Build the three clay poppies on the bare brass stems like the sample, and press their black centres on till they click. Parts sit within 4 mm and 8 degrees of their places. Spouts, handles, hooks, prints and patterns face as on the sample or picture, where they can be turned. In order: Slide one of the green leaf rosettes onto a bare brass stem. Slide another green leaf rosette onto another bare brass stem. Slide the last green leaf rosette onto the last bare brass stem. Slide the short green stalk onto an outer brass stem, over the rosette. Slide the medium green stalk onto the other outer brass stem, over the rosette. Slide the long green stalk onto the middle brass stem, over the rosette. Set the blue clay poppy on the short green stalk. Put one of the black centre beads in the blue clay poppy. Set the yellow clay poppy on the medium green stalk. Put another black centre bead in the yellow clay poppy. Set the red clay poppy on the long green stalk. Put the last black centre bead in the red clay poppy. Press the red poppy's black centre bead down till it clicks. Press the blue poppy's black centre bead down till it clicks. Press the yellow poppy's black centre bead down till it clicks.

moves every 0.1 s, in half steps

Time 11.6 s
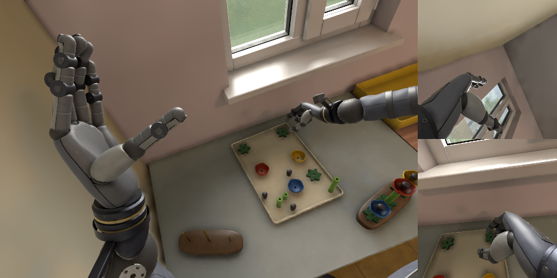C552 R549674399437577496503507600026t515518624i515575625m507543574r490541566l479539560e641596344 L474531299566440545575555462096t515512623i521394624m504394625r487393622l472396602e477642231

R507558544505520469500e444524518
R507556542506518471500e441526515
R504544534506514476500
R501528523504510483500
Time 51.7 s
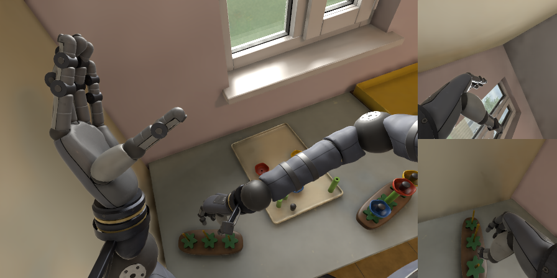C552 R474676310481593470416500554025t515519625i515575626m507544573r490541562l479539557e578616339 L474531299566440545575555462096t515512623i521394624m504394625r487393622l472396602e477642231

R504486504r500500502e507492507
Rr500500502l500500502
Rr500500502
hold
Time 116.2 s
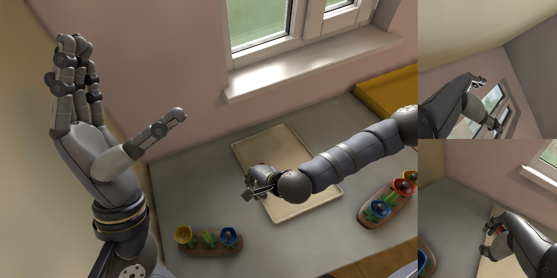C552 R509673335479597494474500597029t515525624i524569625m506569625r490540566l478539560e602617342 L474531299566440545575555462096t515512623i521394624m504394625r487393622l472396602e477642231

R562558533e562498498
R547544525
R529528514
R512512505
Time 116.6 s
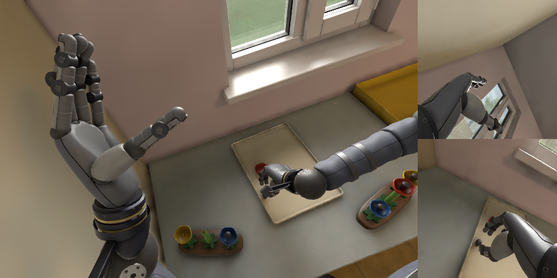C552 R519682340478597494474500597029t515525624i524569625m506569625r490540566l478539560e612617341 L474531299566441545575555462096t515512623i521394624m504394625r487393622l472396602e477642231

hold
hold
hold
R497510500
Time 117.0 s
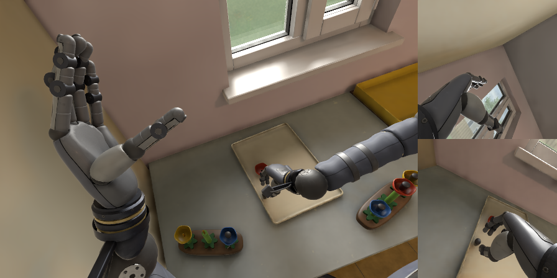C552 R520683340479597494475500597029t515525624i524569625m506569625r490540566l478539560e613617341 L474531299566440545575555462096t515512623i521394624m504394625r487393622l472396602e477642231

R494522500
R490536498
R489542496t500504500i500496500m500496500
R492536497t500505500i500495500m500495500
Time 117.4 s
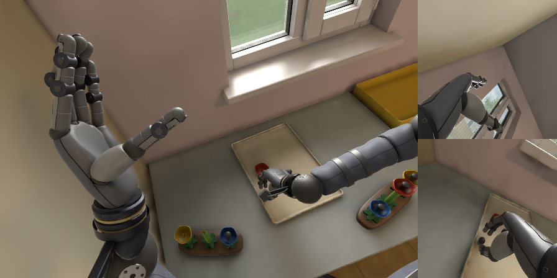C552 R518690340479598494475500597028t515525624i524568625m506568625r490540566l478539560e610620338 L474531299566440545575555462096t515512623i521394624m504394625r487393622l472396602e477642231

R497526500i500495500m500495500e490506495
Rt500504500i500495500m500495500
Rt500503500i500495500m500495500
R500500500t500503500i500495500m500495500
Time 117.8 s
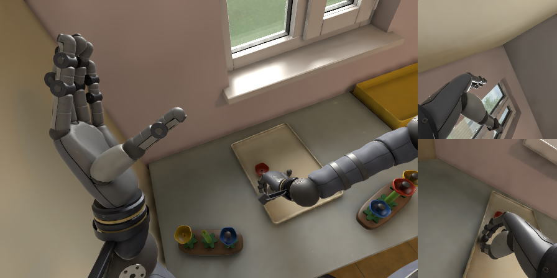C552 R518693340479598494475500597015t515531624i524561626m506561625r490540566l478539560e609621338 L474531299566440545575555462096t515512623i521394624m504394625r487393622l472396602e477642231

R500500500t500504500i500494500m500495500
Rt500499500i500499500m500495500
Rt501504499i500498499m500499499r500500499
Rt501510497i499496498m500498498r500500498l501500498
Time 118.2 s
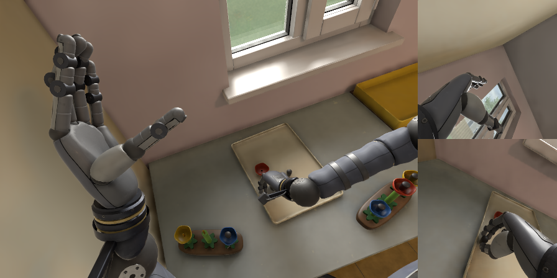C552 R518693340479597494475500597013t515530625i524559626m506558626r490540566l478539560e609621338 L474531299566440545575555462096t515512623i521394624m504394625r487393622l472396602e477642231

Rt501513496i499495498m500497498r500500497
Rm500496498r500500497l501501497
Ri499494498m500495498r500500497
R500498500t501511497i499493498r500500497l501500498
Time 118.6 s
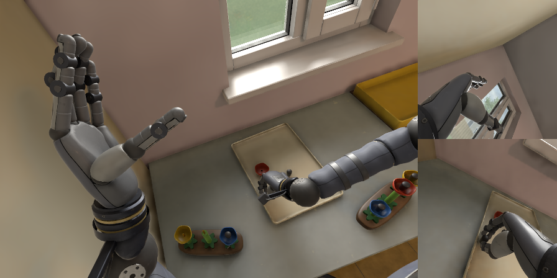C552 R518694340479597494475500597011t515533624i524559625m506558625r490540563l479540557e609621338 L474531299566440545575555462096t515512623i521394624m504394625r487393622l472396602e477642231

R500486500r500500497l500500498
R496470498i498493498m500494498r500500497l500500498
R481456490500494500500t501512497l500500498
R460448479500488500500r500501497l500501498e472486514
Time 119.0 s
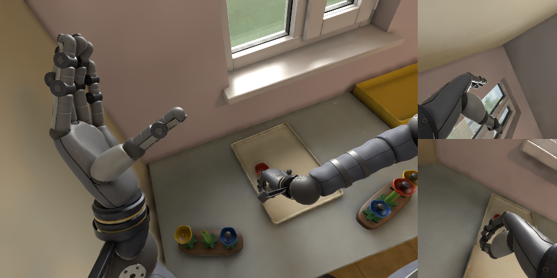C552 R516688339479597494473500596011t515532624i524559626m507558625r490540559l479540554e609620339 L474531299566440545575555462096t515512623i521394624m504394625r487393622l472396602e477642231

R438450469500482500500m499494497l500501498e450488513
R421458463500478500500e436492509
R415462458500476500500r500501499l500501498e428494503
R413462457500476500500e426492501
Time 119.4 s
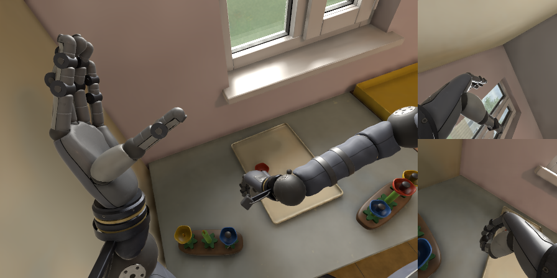C552 R501678331480597490459500591011t515532624i524559626m506558625r490541557l478541552e596618341 L474531299566440545575555462096t515512623i521394624m504394625r487393622l472396602e477642231

R415460458500476500500e425488500
R415460458500474500500r499501499e425484497
R415460458500474500500e424480493
R415462458500476500500e426480488
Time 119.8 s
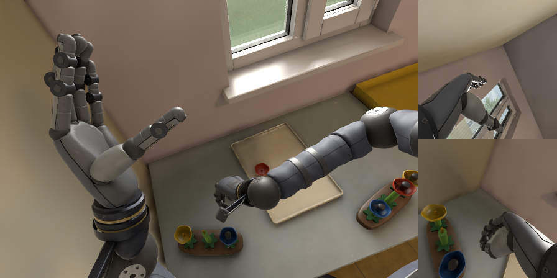C552 R482670322482598487442501582011t515532624i524559626m506558625r490542556l478542551e579614340 L474531299566440545575555462096t515512623i521394624m504394625r487393622l472396602e477642231

R415462458501476501500e426478486
R415464458500474503500e426474483
R419474460500476500500
R426484462500482500500
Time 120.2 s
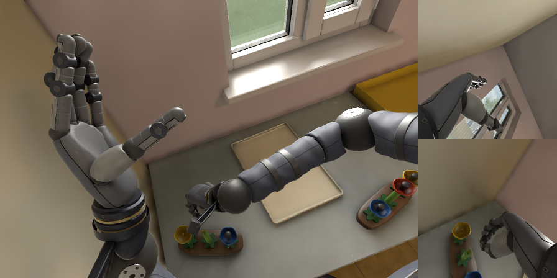C552 R464663313485598484428500570011t515532624i524559626m506558625r490542556l478542551e563609336 L474531299566440545575555462096t515512623i521394624m504394625r487393622l472396602e477642231

R445498471
R466506482
R486506494
hold
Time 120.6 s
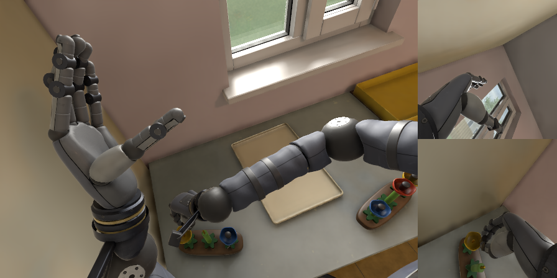C552 R455663308486598483426501567011t515532624i524559626m506558625r490542556l478542551e556609331 L474531299566440545575555462096t515512623i521394624m504394625r487393622l472396602e477642231

R501500501
hold
R499500499501498501500
R493500493
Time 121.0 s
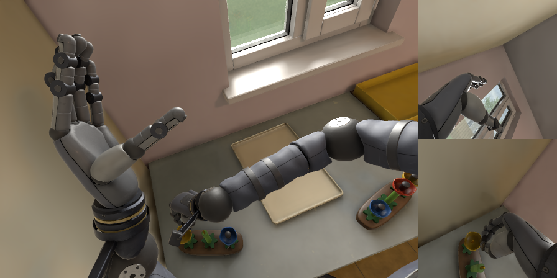C552 R455663309485597484425500567011t515532624i524559626m506558625r490542556l478542551e556609331 L474531299566440545575555462096t515512623i521394624m504394625r487393622l472396602e477642231

R490502485501500501500
R487506479503500503500
R487510479504500504500
R491514487e491502490
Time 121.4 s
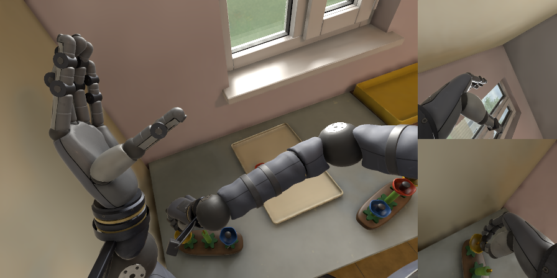C552 R453664306483597485425498566011t515532624i524559626m506558625r490542556l478542551e554610328 L474531299566440545575555462096t515512623i521394624m504394625r487393622l472396602e477642231

R496514496
R499508501
hold
hold
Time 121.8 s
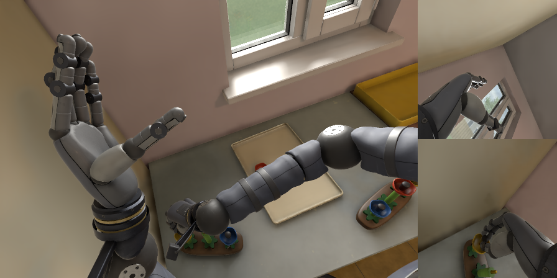C552 R452667304483597486425496566011t515532624i524559626m506558625r490542556l478542551e553610327 L474531299566440545575555462096t515512623i521394624m504394625r487393622l472396602e477642231

hold
R503504500
R503506500
R503508500
R500508500
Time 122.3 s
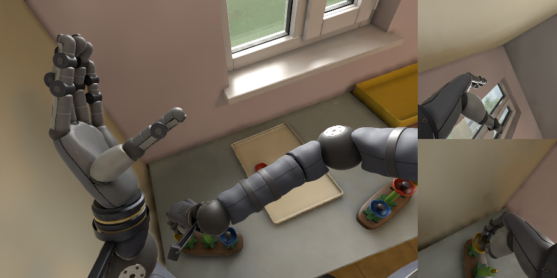C552 R452668304483597486425496566011t515532624i524559626m506558625r490542556l478542551e553611327 L474531299566440545575555462096t515512623i521394624m504394625r487393622l472396602e477642231

R500506500
hold
hold
R500504500
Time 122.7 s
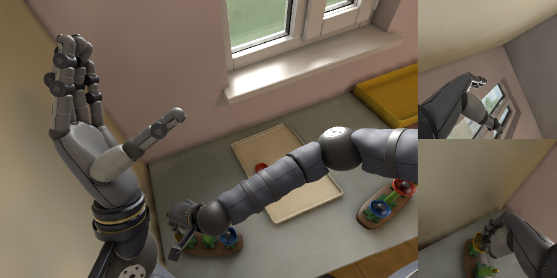C552 R452669304483597486425496566011t515532624i524559626m506558625r490542556l478542551e553611326 L474531299566440545575555462096t515512623i521394624m504394625r487393622l472396602e477642231

R500508500
R500510500
R500510500t501510497i499495498m500496498
Rt500503499i500498499m500499499
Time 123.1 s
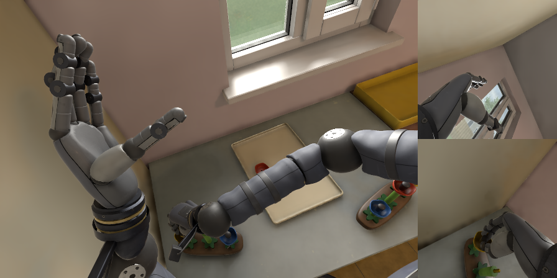C552 R452670304483597486425496566011t515532624i524559626m506558625r490542556l478542551e553612326 L474531299566440545575555462096t515512623i521394624m504394625r487393622l472396602e477642231

R501502501t500499500i500501500m500501500
Rt500498500i500502500m500502500
Rt500497500i500503500m500503500
R500502500
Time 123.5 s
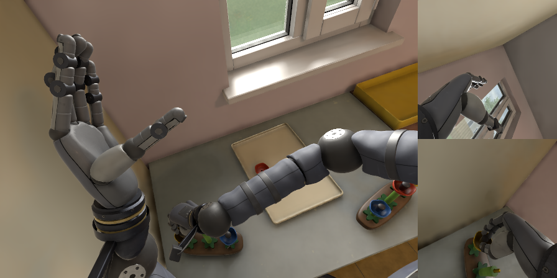C552 R452671304483597486425497566016t515530624i524561626m506560625r490542556l478542551e553612326 L474531299566440545575555462096t515512623i521394624m504394625r487393622l472396602e477642231

Rt500499500
Ri500502500m500503500r500499501l500499501
hold
Rm500503501r500500501
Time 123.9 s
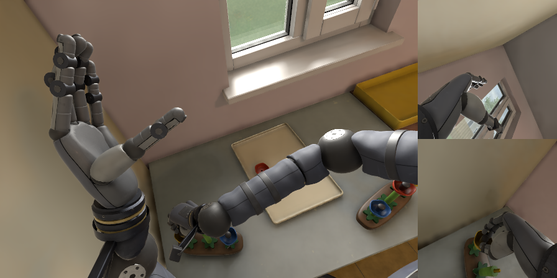C552 R452671304483597486425497566018t515530624i524564626m506562624r490541557l478541551e553612326 L474531299566440545575555462096t515512623i521394624m504394625r487393622l472396602e477642231

Rm500503501
R500498500
R501484501m500504501
R505470506
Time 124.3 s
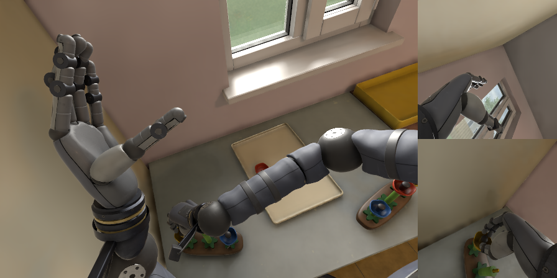C552 R452668305483597486425496566020t515529624i524564626m506565625r490542557l478541552e554612326 L474531299566440545575555462096t515512623i521394624m504394625r487393622l472396602e477642231

R527460524t500501500m500500501r500500502l501499503
R551458543500502500500t500496500i500505500m500503500r500500504e546482555
R565468555499508501500t500487500i500513500m500512500r500499503e558486556
R568486555499516501500t500479500i500520500m500520499r500500502l501499505e563500543
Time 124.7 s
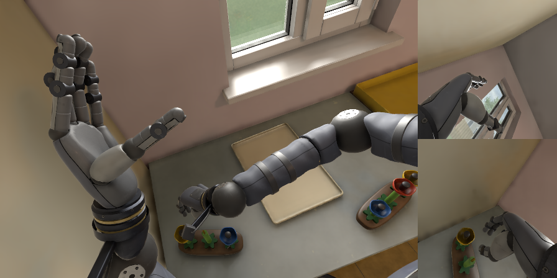C552 R463661314481597486428496570037t515521624i524573626m506573626r490541561l478540555e562609336 L474531299566440545575555462096t515512623i521394624m504394625r487393622l472396602e477642231

R568502555497526503500r500500502e562514528
R568514555497534503500r500500502e563520517
R570524558497538503500r500500502e562522509
R572530560497538503500r500500502l500500501e562524507
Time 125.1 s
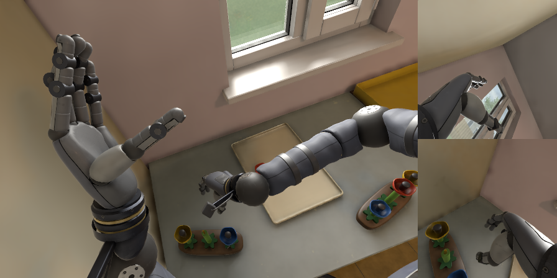C552 R478665326476597490448496585062t515508624i524585626m506586625r490541563l479539559e576613340 L474531299566440545575555462096t515512623i521394624m504394625r487393622l472396602e477642231

R573534561497538503500r500500502e562524504
R573532561498538504500e561520502
R573532561498538504500r500499501e558516499
R573532558498538504500r500499501e557516498
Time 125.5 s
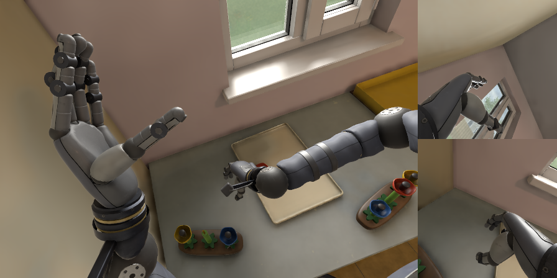C552 R494671340471596496475497597063t515508624i524585626m506586625r490541565l479539559e590617341 L474531299566440545575555462096t515512623i521394624m504394625r487393622l472396602e477642231

R573532558497538503500e553514496
R572532560497538503500e549512494
R570532561498538504500e547508493
R572534560498538504500e544508493
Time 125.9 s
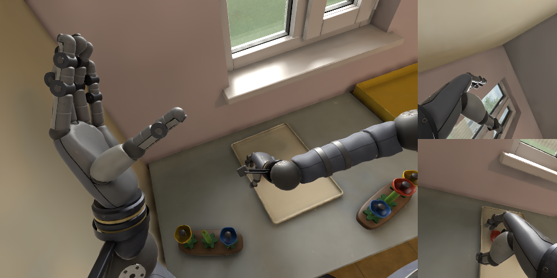C552 R507678351468595502499498600063t515508624i524585626m506586625r490540566l479539559e601620340 L474531299566441545575555462096t515512623i521394624m504394625r487393622l472396602e477642231

R570530558498538504500e540506494
R566528554499534501500
R550522541499526501500
R531514526499518501500
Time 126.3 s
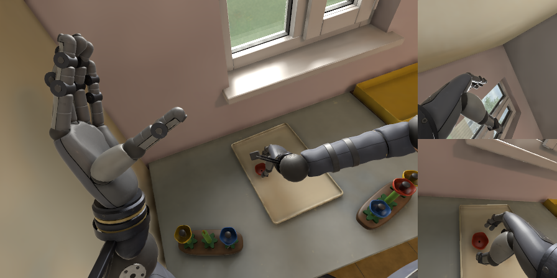C552 R521683363467594508524500597063t515508624i524585626m506586625r490540566l479539559e609621338 L474531299566440545575555462096t515512623i521394624m504394625r487393622l472396602e477642231

R516508512
hold
hold
hold
hold
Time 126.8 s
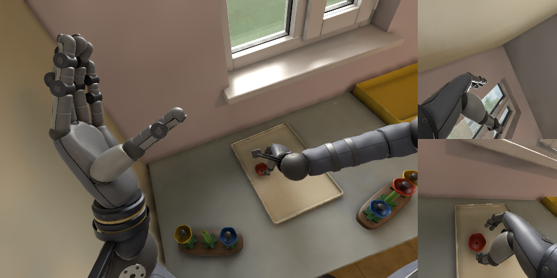C552 R523684364467594509528500596063t515508624i524585626m506586625r490540566l479539559e610621338 L474531299566440545575555462096t515512623i521394624m504394625r487393622l472396602e477642231

R493508501
R489520502
R484534503500498500500
R484540506500496500500t500505500i500496500m500496500
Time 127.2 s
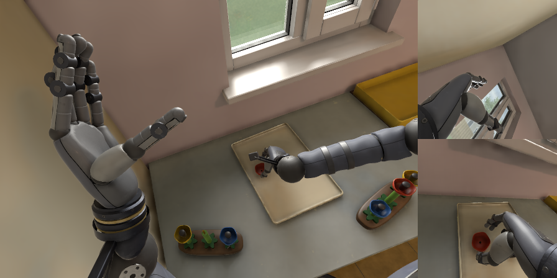C552 R521688365467594509527500596063t515508624i524585626m506586625r490540566l479539559e607623337 L474531299566440545575555462096t515512623i521394624m504394625r487393622l472396602e477642231

R487536503t500506500i500495500m500495500e482506495
R496526501i500495500m500495500e487502498
Rt500505500i500495500m500495500
R500502500t500504500i500495500m500496500
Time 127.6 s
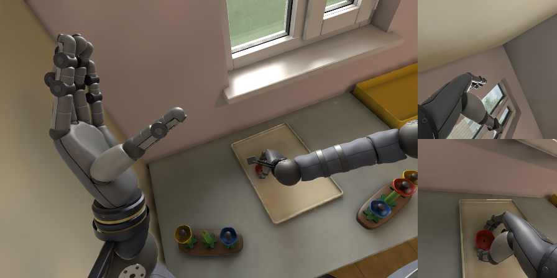C552 R519694365467594508526500597050t515514624i524579626m506580625r490540566l479539559e605623336 L474531299566440545575555462096t515512623i521394624m504394625r487393622l472396602e477642231

Rt500504500i500495500m500496500
Rt500499500i499500500m500496500
Rm500496500
Rt501505500i500497500m500499500
Rt501513499i500493499m500498499r500500498l500501498
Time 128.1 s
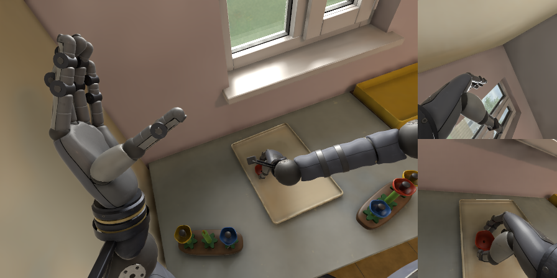C552 R519694365467594509526500597048t515514624i523577626m506575625r490540566l479539559e605623336 L474531299566440545575555462096t515512623i521394624m504394625r487393622l472396602e477642231

Rt501518498i500491499m500495499r500500497l501500497
R500498500m500494498r500500497l501501497
R500486500t501517497i499490498m500492498r500500497l501501497
R497470497500498500500r500500497
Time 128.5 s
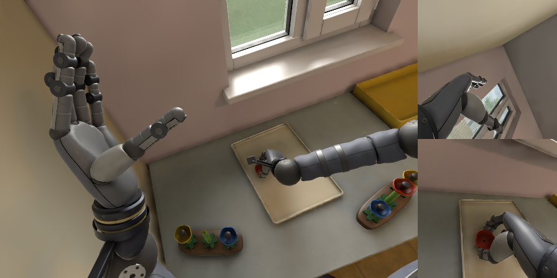C552 R519693365467594509526500597044t515516624i524576626m506576625r490540562l479540556e605623336 L474531299566440545575555462096t515512623i521394624m504394625r487393622l472396602e477642231

R486456481500492500500r500500497l500500498
R471448464500484500500r500501497l500500498
R454450445500474500500e485490510
R445456432500468500500r500501497l500501498e475492508
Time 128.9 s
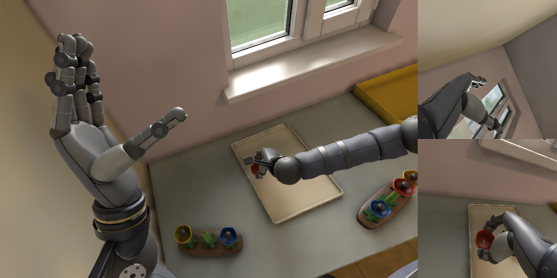C552 R513683358466594505514500599044t515516624i524576625m506575625r490541559l479540553e604621338 L474531299566440545575555462096t515512623i521394624m504394625r487393622l472396602e477642231

R439460426500466500500e468494507
R439462426500466500500e463496503
R438460427500466500500r500501499l500501499e459494502
R438460427500466500500e456492502
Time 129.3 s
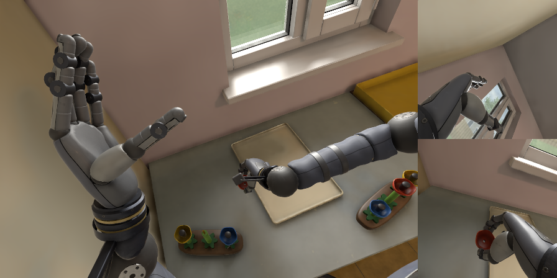C552 R500674342466594496489500599044t515516624i524576625m506575625r490542556l478541551e596620339 L474531299566440545575555462096t515512623i521394624m504394625r487393622l472396602e477642231

R439460426500466500500e453492501
R439460426500466500500e450492501
R438460427499466501500e446488500
R438462427499468501500e444486497
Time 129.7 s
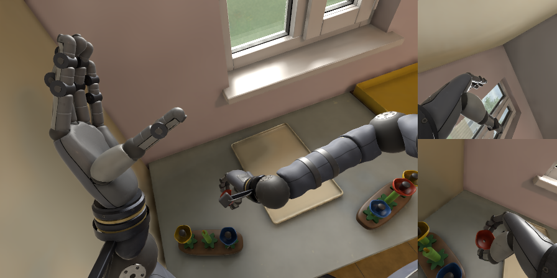C552 R487666326468594488464500593044t515516624i524576625m506575625r490542556l478542551e586618339 L474531299566440545575555462096t515512623i521394624m504394625r487393622l472396602e477642231

R443462430500468500500e445486495
R450466437500470500500e449486494
R462474454500478500500e462488493
R475484469499486501500e475492496
